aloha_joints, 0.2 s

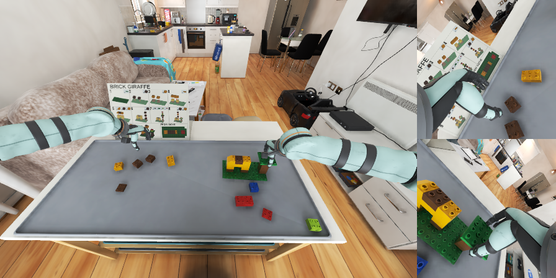R joints 73 71 -67 114 70 -80 95, 556 -242 105, 0 -2 -100, 100 -7 0, 39, tips 13 4 106, 13 74 107, 5 38 53. L joints 86 74 -83 91 95 -45 33, 622 282 124, 0 0 -100, -93 37 0, 55, tips 12 -5 104, 18 -73 106, 3 -74 105. Torso joints 185. Base. Head 0 31. Camera 189 0 553, 73 0 -68, 0 -100 0
[1.507, 1.292, -1.453, 1.585, 1.652, -0.789, 0.567, 0.69, 0.012, -0.005, 0.104, 0.018, -0.073, 0.106, 0.003, -0.074, 0.105, 1.270, 1.247, -1.177, 1.984, 1.224, -1.395, 1.663, 0.49, 0.013, 0.004, 0.106, 0.013, 0.074, 0.107, 0.005, 0.038, 0.053, 0.185, 0.000, 0.000, 0.000, -0.002, 0.549]

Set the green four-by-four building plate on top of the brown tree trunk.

[1.507, 1.292, -1.453, 1.585, 1.652, -0.788, 0.567, 0.69, 0.012, -0.006, 0.104, 0.017, -0.073, 0.105, 0.003, -0.074, 0.105, 1.264, 1.243, -1.179, 1.981, 1.215, -1.391, 1.664, 0.30, 0.015, 0.025, 0.105, 0.014, 0.054, 0.106, 0.005, 0.037, 0.053, 0.185, 0.000, 0.000, 0.000, -0.002, 0.549]
